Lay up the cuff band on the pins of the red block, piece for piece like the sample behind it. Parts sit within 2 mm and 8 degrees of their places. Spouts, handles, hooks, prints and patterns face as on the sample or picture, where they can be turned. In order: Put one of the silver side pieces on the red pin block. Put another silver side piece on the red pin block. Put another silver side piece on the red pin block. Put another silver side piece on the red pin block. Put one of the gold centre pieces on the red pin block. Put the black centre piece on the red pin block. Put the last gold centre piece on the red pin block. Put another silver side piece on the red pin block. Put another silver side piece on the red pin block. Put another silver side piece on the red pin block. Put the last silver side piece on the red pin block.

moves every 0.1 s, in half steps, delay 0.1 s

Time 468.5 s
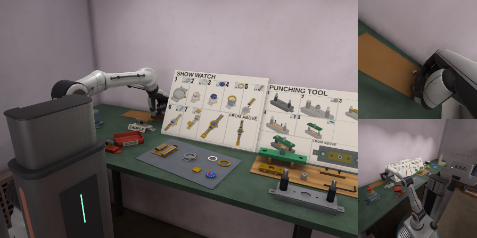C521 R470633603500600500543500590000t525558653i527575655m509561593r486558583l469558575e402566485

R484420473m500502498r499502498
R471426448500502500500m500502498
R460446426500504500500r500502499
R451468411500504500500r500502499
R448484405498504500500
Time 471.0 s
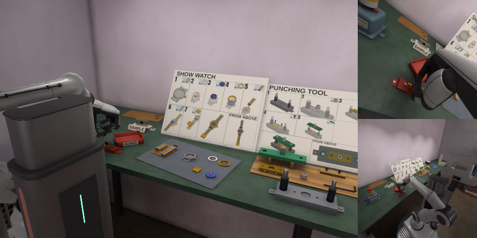C521 R420621512500600500554500584000t524557654i526576656m510562596r486559586l470557578e340569403

hold
hold
R502500502
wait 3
Rt500501499m499500501r500499501l501500501
R500496502t501497500i500502500m499500503r500500503l500499502
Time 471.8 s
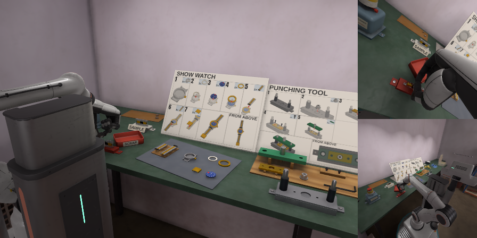C521 R420621512500600500554500584000t524557654i526576656m510562596r486559586l470557578e340568403

R505484510t500494500i499506500m499500508r500499507l501498504
R511472521t500493500i499507500m500500508r500499507l501498504
R525470547500498500500m500499505r500499504l501499503
R540474574500496500500m500500502r500500502l500500502
R551484593500496500500l500500502
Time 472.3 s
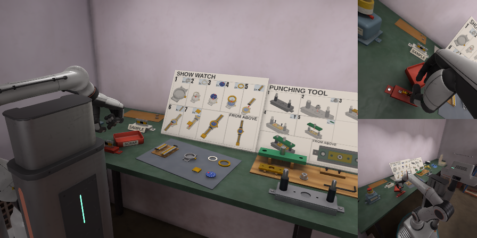C521 R424616519500600500554500584001t524550654i526583656m509561605r486557593l470555583e344564407

R554492599502496500500
R556498601502494500500
R556500599502494500500l500501500
R556500599504494498500
R556500601504494498500
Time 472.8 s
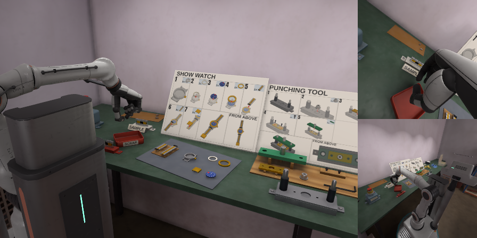C521 R439614545499600498549502587002t524550654i526583656m509562605r486558594l470555584e364553430

R554500597504494498500
R554500597504492498500
R554498599504492498500
R554498599504494500500
R556504599504496500500
